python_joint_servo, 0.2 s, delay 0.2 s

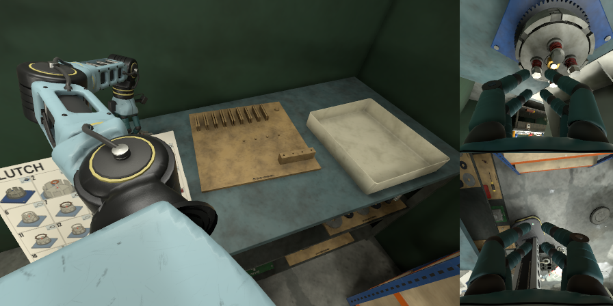R joints 95 64 -84 113 -84 99 -23, 434 -258 274, 0 0 -100, -30 -96 0, 15, tips 19 -16 131, 19 15 131, -19 16 131, -19 -16 131. L joints 86 110 -112 57 -85 90 -118, 65 720 121, -35 -17 -92, 44 -90 0, 21, tips 19 20 130, 19 -17 131, -19 -14 130, -19 14 131. Torso joints 742. Base. Head 58 49. Camera 93 68 639, 34 56 -75, 85 -52 0
right.servo_j([1.650, 1.113, -1.460, 1.969, -1.471, 1.723, -0.405])
right.gripper.move(0.015)
right.move_thumb(0.019, -0.016, 0.131)
right.move_index(0.019, 0.015, 0.131)
right.move_middle(-0.019, 0.016, 0.131)
right.move_ring(-0.019, -0.016, 0.131)
left.servo_j([1.496, 1.912, -1.952, 0.991, -1.489, 1.562, -2.052])
left.gripper.move(0.021)
left.move_thumb(0.019, 0.020, 0.130)
left.move_index(0.019, -0.017, 0.131)
left.move_middle(-0.019, -0.014, 0.130)
left.move_ring(-0.019, 0.014, 0.131)
torso.move(0.742)
base.move(0.000, 0.000, 0.000)
head.move(1.020, 0.850)

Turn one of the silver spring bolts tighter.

right.servo_j([1.649, 1.114, -1.460, 1.970, -1.472, 1.722, -0.405])
right.move_thumb(0.019, -0.016, 0.130)
right.move_ring(-0.019, -0.015, 0.130)
left.servo_j([1.512, 1.993, -1.842, 1.137, -1.508, 1.664, -1.829])
left.move_thumb(0.019, 0.018, 0.131)
left.move_index(0.019, -0.019, 0.131)
left.move_middle(-0.019, -0.018, 0.131)
left.move_ring(-0.019, 0.018, 0.130)
head.move(1.019, 0.850)
